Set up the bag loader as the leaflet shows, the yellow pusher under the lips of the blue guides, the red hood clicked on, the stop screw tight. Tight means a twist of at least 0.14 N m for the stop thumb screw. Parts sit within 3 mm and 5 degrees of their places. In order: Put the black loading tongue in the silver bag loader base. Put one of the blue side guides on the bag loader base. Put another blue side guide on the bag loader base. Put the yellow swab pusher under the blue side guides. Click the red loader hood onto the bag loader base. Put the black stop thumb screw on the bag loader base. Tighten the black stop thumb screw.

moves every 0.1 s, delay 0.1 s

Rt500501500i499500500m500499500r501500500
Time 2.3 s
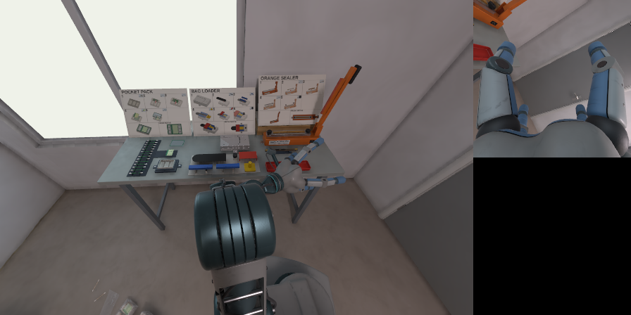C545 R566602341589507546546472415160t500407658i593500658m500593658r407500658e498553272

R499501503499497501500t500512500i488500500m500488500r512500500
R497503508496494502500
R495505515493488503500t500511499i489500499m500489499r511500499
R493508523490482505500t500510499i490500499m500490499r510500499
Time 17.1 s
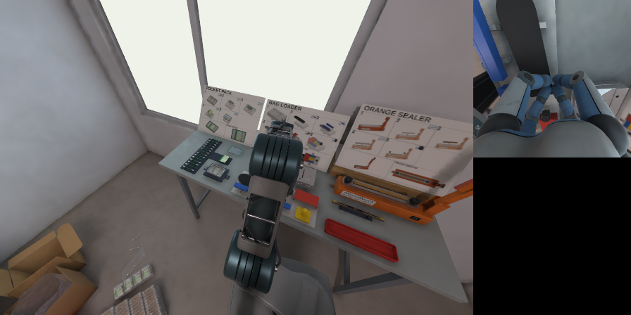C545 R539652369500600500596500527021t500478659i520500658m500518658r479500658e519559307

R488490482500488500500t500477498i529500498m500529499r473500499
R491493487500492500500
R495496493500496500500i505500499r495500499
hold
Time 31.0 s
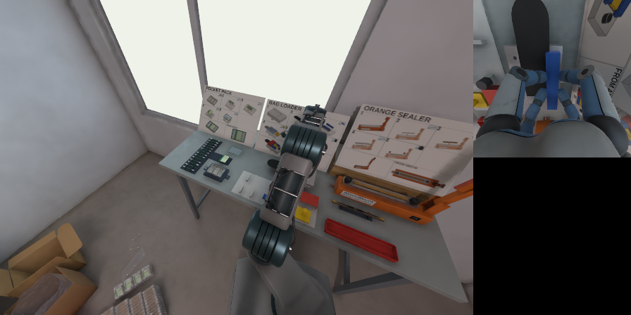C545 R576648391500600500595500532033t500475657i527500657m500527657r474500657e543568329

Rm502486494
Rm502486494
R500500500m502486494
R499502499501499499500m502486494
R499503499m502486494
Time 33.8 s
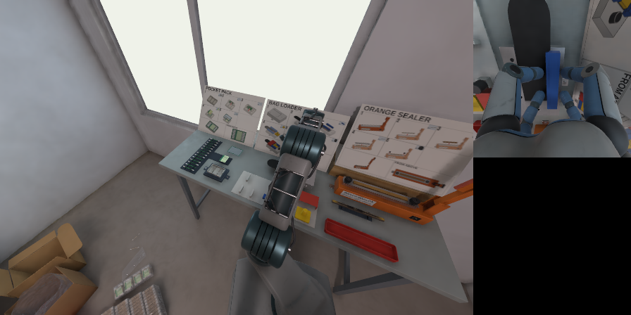C545 R576652391501600501594499533051t500465658i535500658m500535657r465500657e542569329

R500490499
R498481497t500498500e496497495
R492475486
R483476473i501500500
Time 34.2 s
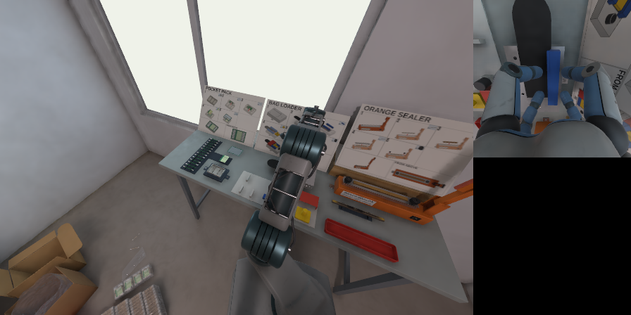C545 R576648391501600501594499533055t500463658i537500658m500537657r463500657e541568328

R475485460
R470496452
R468502448499501501500
R468503447
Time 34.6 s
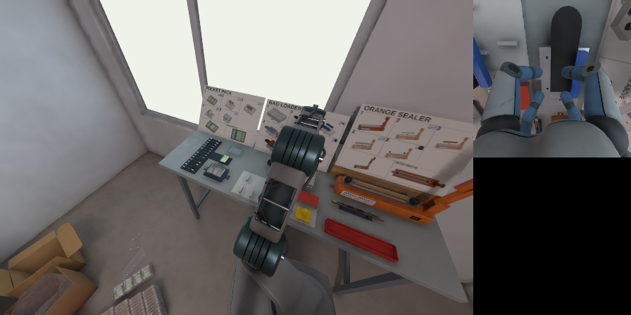C545 R566641375501600501594499533056t500463658i537500658m500537657r463500657e531559313

R468503447
R467503448
R470503452
R475502459
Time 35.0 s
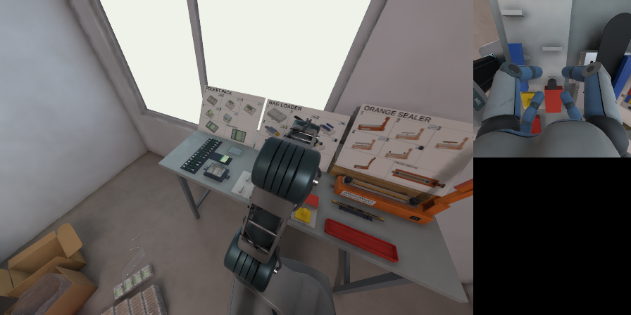C545 R552643353500600501595500532056t500463658i538500658m500537657r463500657e519552293

R481502470
R488501480
R494501490
hold
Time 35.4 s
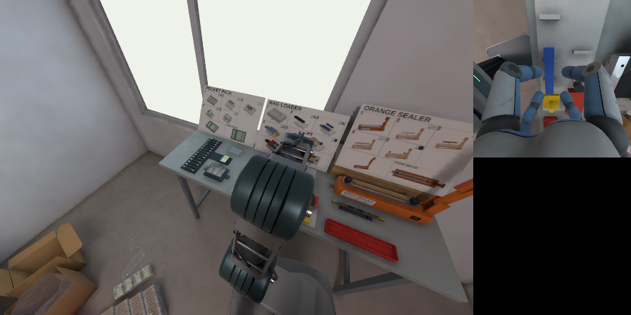C545 R544643339500600501595500532056t500463658i538500658m500537657r463500657e512549280

R500500500499501500500
hold
hold
R500505500
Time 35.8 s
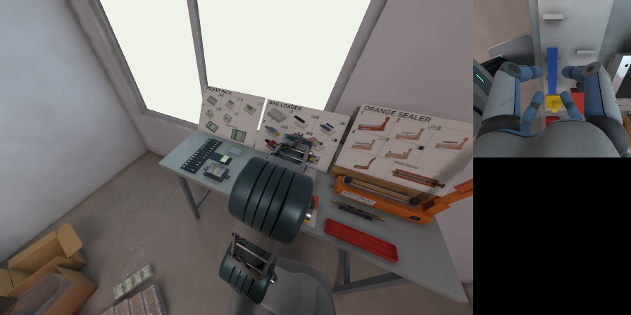C545 R543643338500600500595500531056t500463658i538500658m500537657r463500657e511549280

R500511500
R500516500
R500518500
R500518500
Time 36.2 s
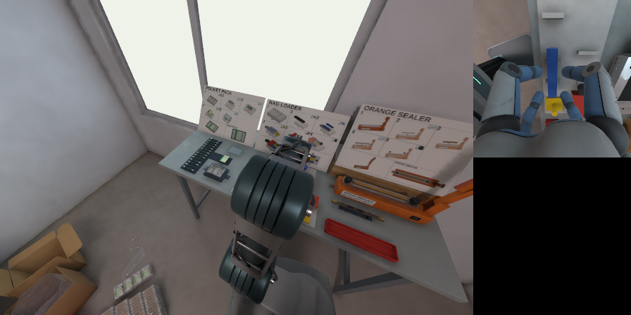C545 R543648338500600500595500531056t500463658i538500658m500537657r463500657e512550282

R500517500t500506500i495500500m500495500r504500500
R500513500
R500509500t500506500i495500500m500495500r504500500
R500505500t500506500i495500500m500495500r504500500
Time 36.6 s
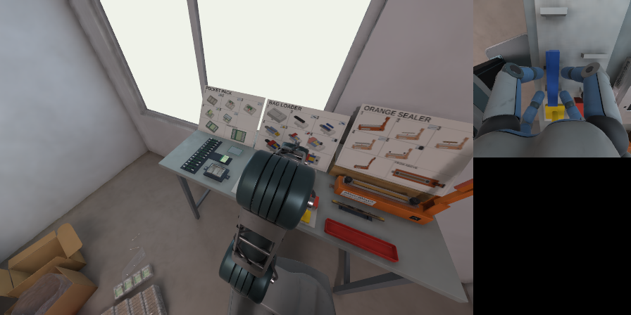C545 R543655338500600500595500531048t500467658i535500658m500534657r465500657e514551285

Rt500506500i495500500m500495500r504500500
Rt500506500i495500500m500495500r504500500
Rt500506500i495500500m500495500r504500500
Rt500500499i499500500m500495500r504500501
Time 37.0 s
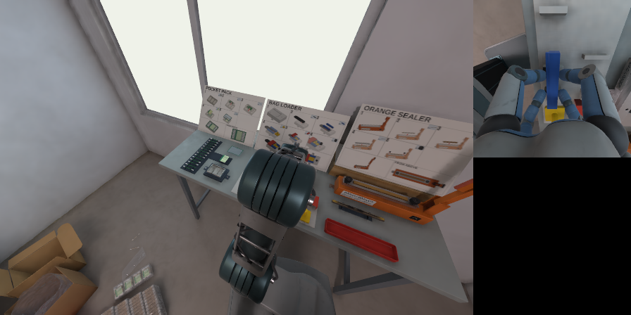C545 R543656338500600500595500531038t500473658i530500658m500530658r469500657e514551285

Rm500500499r504500500
Rt500504499i497500499m500497499r501500500
Rt500508498i491500497m500493497r505500497
Rt500511496i485500494m500487495r510500495
Rt500512495i483500493m500484494r513500494
R501498501m500485494
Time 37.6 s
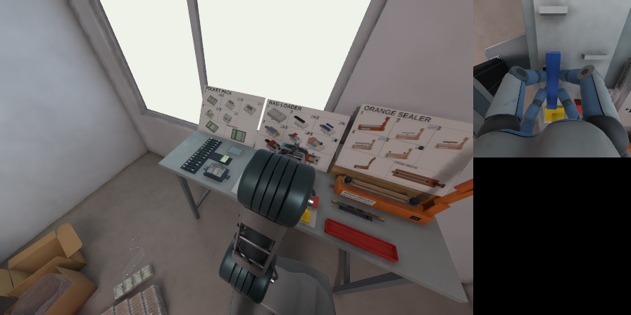C545 R543656338500600500595500531033t500475658i528500658m500527657r473500657e514551285

R502492505t500510496
R505484510
R510474519500499500500
R515469526500495500500
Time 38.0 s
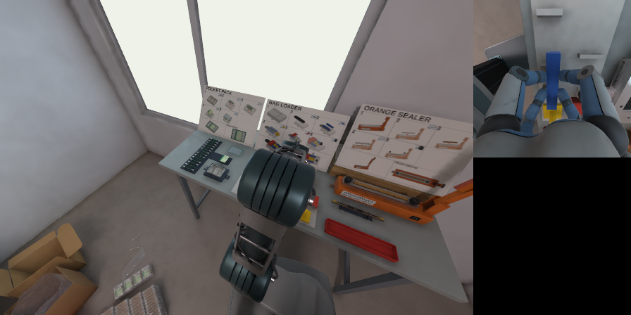C545 R544653340500600500595500531032t500476657i527500658m500526657r474500656e514551286

R514478525500479500500
R512489519500462500500e508505515
R511495515500453500500e507506514
R511496514500451500500e508505513
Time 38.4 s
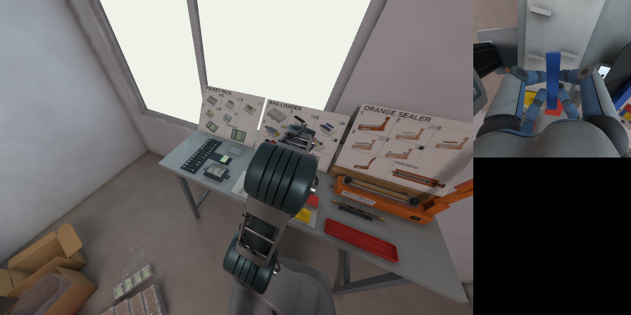C545 R550643350500600500581500558032t500476657i527500658m500526657r474500656e517551291

R511497515500451500500
R511498515500452500500
R511497515500452500500
R511498515500452500500
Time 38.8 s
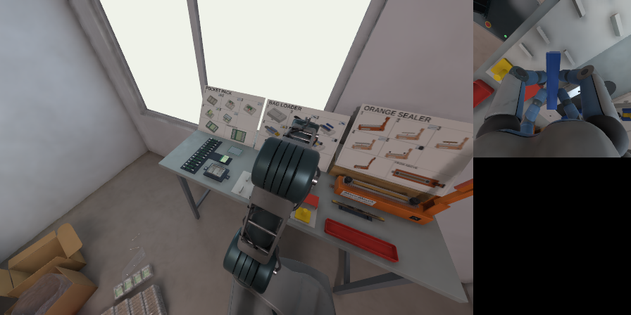C545 R554642356500600500522500598032t500476657i527500658m500526657r474500656e521553297

R511498516500452500500
R511499515501452500500
R511500515501452500500
R511500515500452500500e508507513
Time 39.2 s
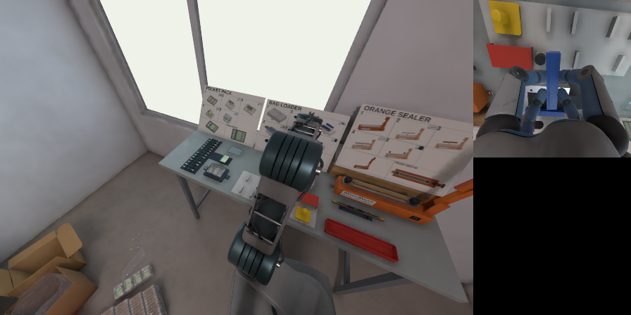C545 R559641363500600500452500588032t500476657i527500658m500526657r474500656e525555303

R511500515500451500500e508508513
R511501514501451500500
R511502514501452500500
R510502514500453499500m501486494
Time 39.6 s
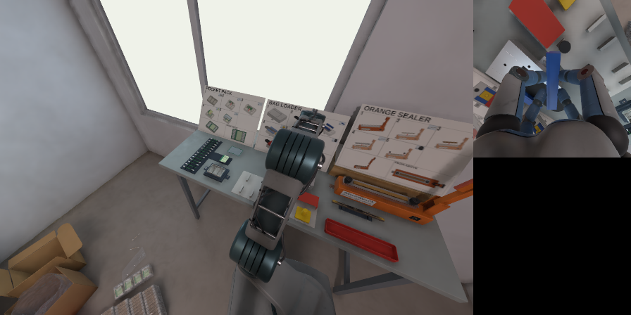C545 R564641369500600500406500534032t500476657i527500658m500526657r474500656e529557309

R508504512500459499500m501486494
R507507509501467500500m501486494
R505513505501481500500m502486494
R503515503m502486494
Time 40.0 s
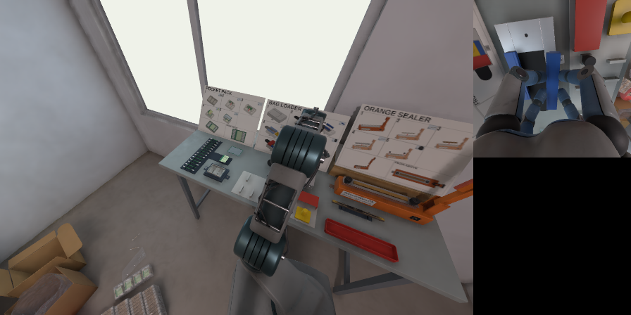C545 R567643374500600500402500479032t500476657i527500658m500526657r474500656e533559314

R500510501m502486494
Rm502486494
R500500500m502486494
R500500500500500500500m502486494
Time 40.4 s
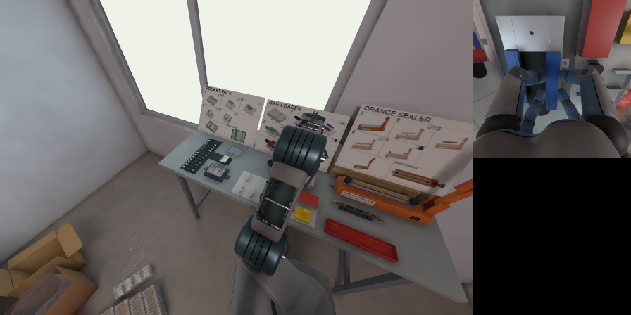C545 R568648375500600500405500468032t500476657i527500658m500526657r474500656e534560316

Rm502486494
R501501500499498500500m502486494
R501502500m502486494
R501502500500498501500m502486494
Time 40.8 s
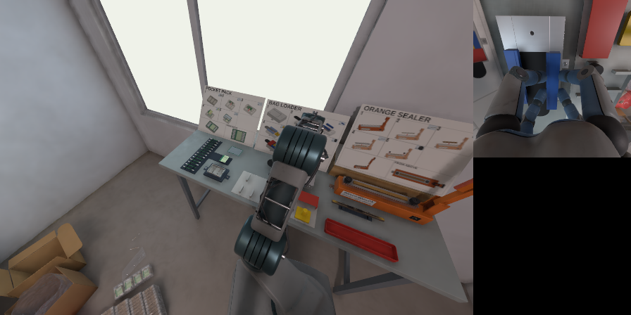C545 R568648375500600500406500467032t500476657i527500658m500526657r474500656e534560316

R500502500m502486494
R501503500500500500500m502486494
R500505500m502486494
R500505500m502486494
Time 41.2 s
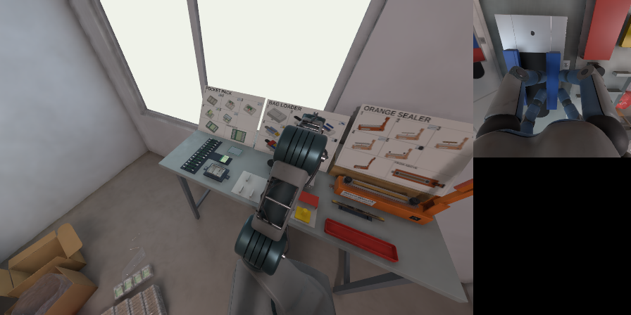C545 R569650375500600500406499466032t500476657i527500658m500526657r474500656e535561317

R500505500m502486494
R500505500m502486494r511500496
R500505500m502486494
Rm502486494
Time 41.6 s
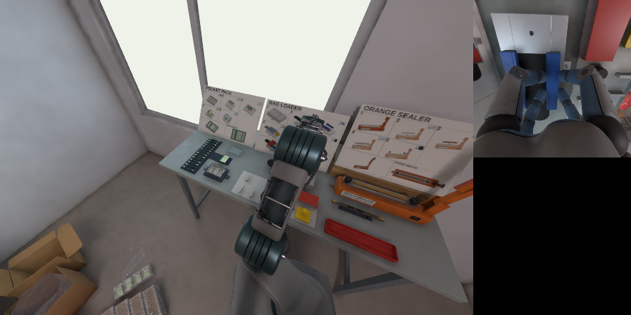C545 R569652375500600500406500466032t500476657i527500658m500526657r474500656e535561317

Rt500509497m502486494
Rm502486494
Rm502486494
R500502500t500507498i488500495m502489496r508500497
Rt500502499i496500499m501496499r503500499
R500501500t500499500i501500500m500501500r499500500
Rt500497500i503500500m500503500r497500500
R500500500t500495500i505500500m500505500r495500500
Rt500490499i508500499m500509499r491500500
R500499500i507500499r491500500
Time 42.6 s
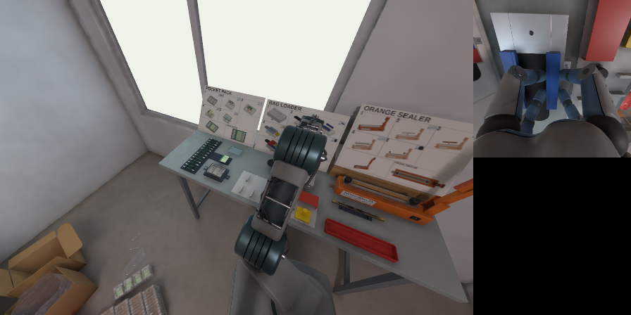C545 R569652375500600500406500466038t500472658i530500658m500529658r471500657e535561317

Rt500495500i503500500m500503500r497500501
Rt500499500i499500500
Rt500501500
Rt500501500r501500500
R500498500
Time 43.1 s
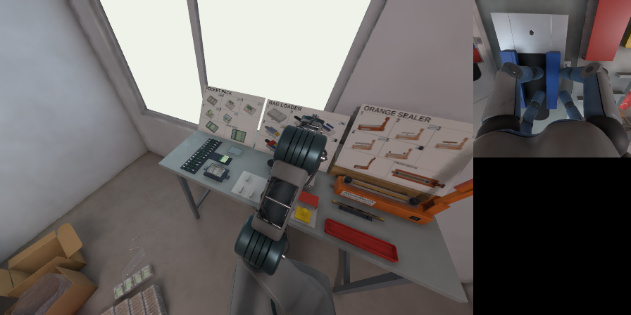C545 R569652375500600500406500466051t500465657i535500657m500535657r465500658e535561317

R500490499
R500481497t500505500i496500500m500495500r506500500
R501476484
R502476468t500505500i496500500m500495500
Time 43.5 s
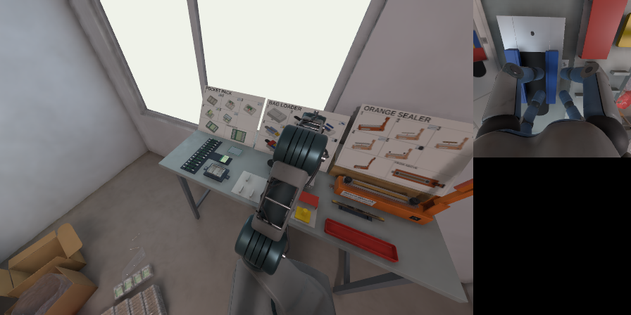C545 R568646374500600500406500466046t500468657i533500657m500533657r468500658e534560316

R502485452500501500500t500505500i496500500m500495500r505500500
R502496443i496500500r503500500
R503502439t500503499i496500499m500495499r506500498
R503503439499501500500t500501500i498500500m500499500r501500500
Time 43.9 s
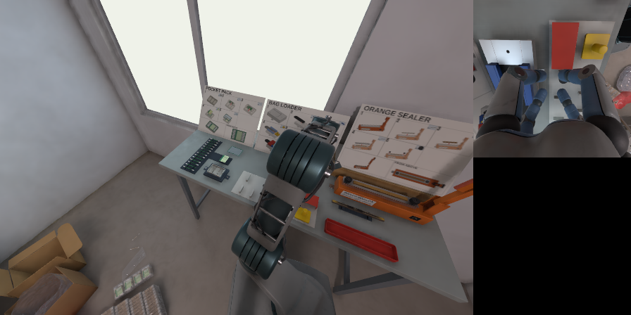C545 R570641353500600501406500467035t500473657i528500657m500527657r473500658e529553301

R503503444
R502503452499501500500
R502502464e489500481
R502501476
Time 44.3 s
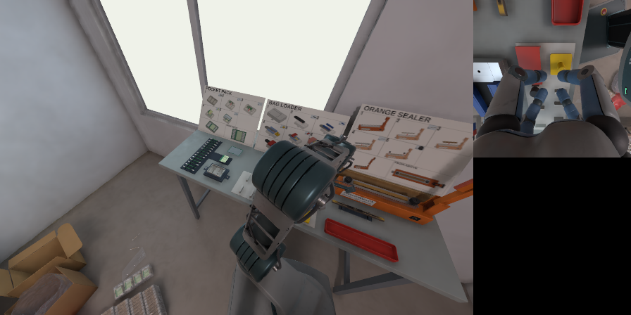C545 R571643331500600501405500468034t500474657i527500657m500526657r474500658e521550288

R501501488
R501501497
hold
hold
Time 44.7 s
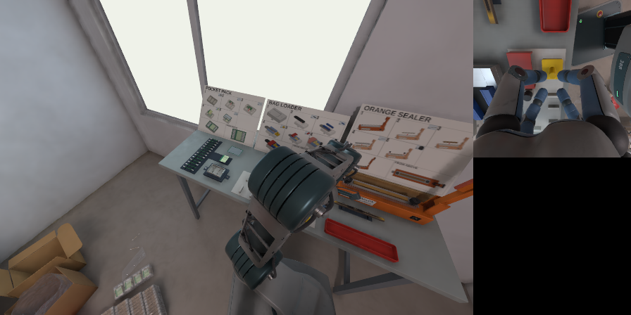C545 R571643326500600500405500468034t500474657i527500657m500526657r474500658e519550284

R500505500
R500511500
R500516500
R500518500
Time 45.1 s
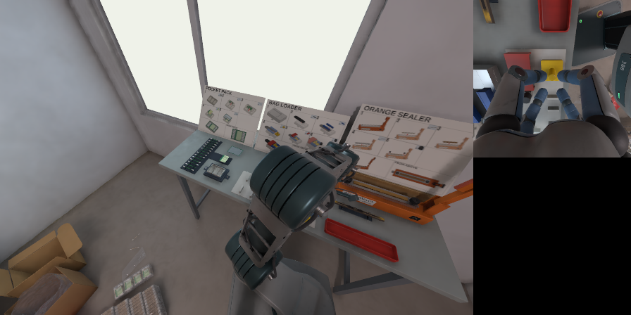C545 R571646326500600500405500468034t500474657i527500657m500526657r474500658e520550285

R500519500
R500517500t500505500i496500500m500495500r505500500
R500513500
R500509500t500505500i496500500r505500500
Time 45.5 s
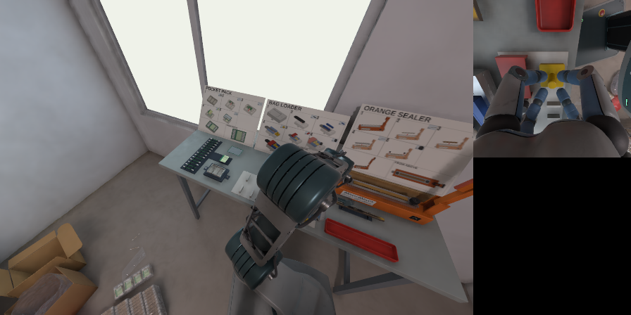C545 R571654326500600500405500468030t500476657i525500657m500525657r476500658e523551288

Rt500505500i496500500m500495500r505500500
R500501500t500505500i496500500m500495500r505500500
Rt500505500i496500500m500495500r505500500
Rt500505500i496500500m500495500r506500500
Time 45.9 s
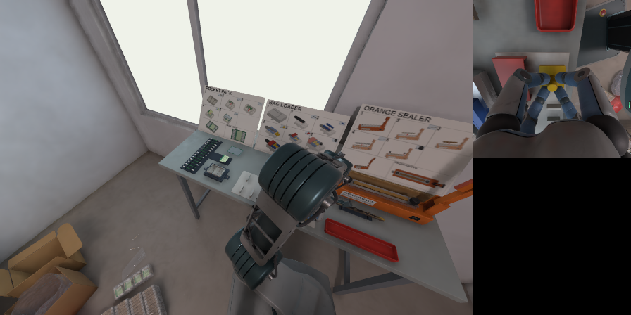C545 R571655326500600500405500468018t500482657i521500657m500519657r482500658e524551288

Rt500501500i496500500m500499500r506500500
Rt500499499i495500500m500500499r500500499
Rt500504498i497500498m500495497r506500497
Rt500510496i489500495m500486494r513500493
R500499500t500512495i486500492m500483492r518500491
R500491500
R501480501
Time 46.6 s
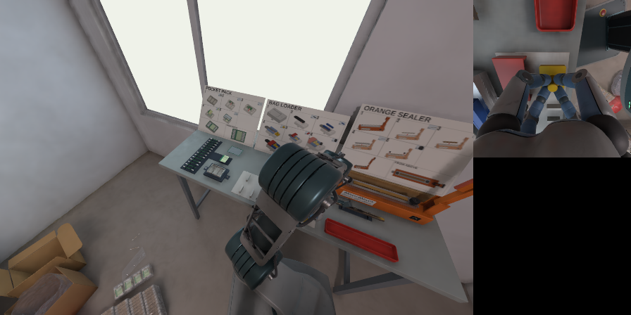C545 R571655326500600500405500468013t500485657i517500657m500517657r484500658e524551288

R503469506
R507465514t500511495i486500493m500483492r517500491
R515475530t500512494i484500491m500481490r519500489
R523489545t500514493i482500490m500479489r521500488
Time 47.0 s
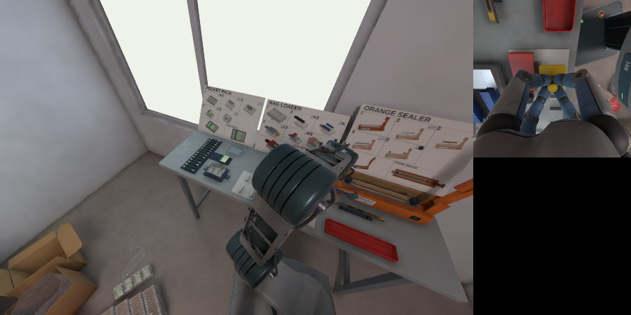C545 R572643329500600500405500468013t500485657i517500657m500517657r485500658e521550287

R527498553i481500489m500478488r522500487
R527500553
R527500552
R527501552
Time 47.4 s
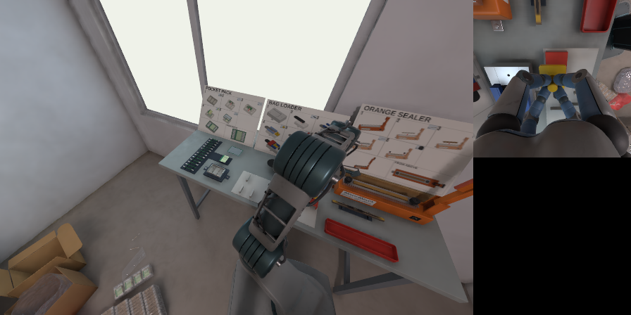C545 R582640349500600499405499468013t500485657i517500657m500517657r485500658e534554302

R524503547
R519506539
R512510525e515515519
R506513512
